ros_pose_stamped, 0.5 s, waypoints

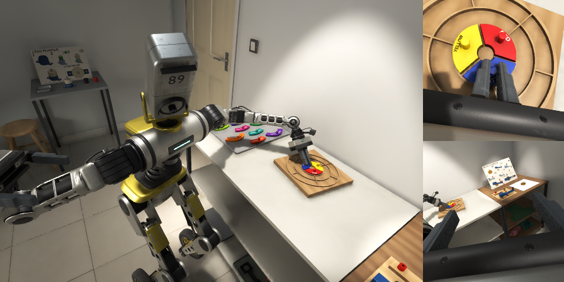R 162 -399 451, 73 68 -7, 68 -73 3, 110. L 386 574 55, 64 -24 -73, -35 -94 0, 11. Base. Camera 639 -448 786, -55 63 -55, 74 67 3
right_pose: {position: {x: 0.1618, y: -0.3986, z: 0.4512}, orientation: {x: -0.677, y: -0.277, z: -0.638, w: 0.240}}
right_gripper: {position: 0.1100}
left_pose: {position: {x: 0.3862, y: 0.5740, z: 0.0553}, orientation: {x: 0.915, y: -0.164, z: 0.362, w: 0.065}}
left_gripper: {position: 0.0110}
base: {forward: 0.0000, left: 0.0000, turn_left: 0.000}

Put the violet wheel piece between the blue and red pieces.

right_pose: {position: {x: 0.1619, y: -0.3985, z: 0.4513}, orientation: {x: -0.677, y: -0.277, z: -0.638, w: 0.240}}
left_pose: {position: {x: 0.3787, y: 0.5793, z: 0.0789}, orientation: {x: 0.921, y: -0.141, z: 0.360, w: 0.054}}
left_gripper: {position: 0.0400}
base: {forward: -0.0001, left: -0.0001, turn_left: 0.000}
